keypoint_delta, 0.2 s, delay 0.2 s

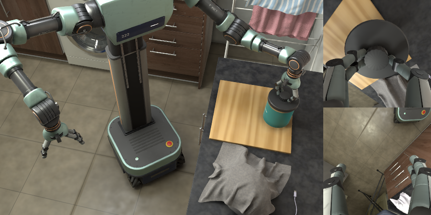R -413 1206 724, 0 100 0, 89 0 46, 126, tips 0 -75 146, 12 74 147, -12 74 147. L 541 1335 1064, 0 100 0, 54 0 -84, 41, tips 0 29 145, 12 -29 147, -12 -29 147. Base. Camera 1525, -2 80 60, 100 3 0

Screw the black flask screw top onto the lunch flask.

R499500501 L498508500481500508519500493t500485495i500513497m500512497 B500500500
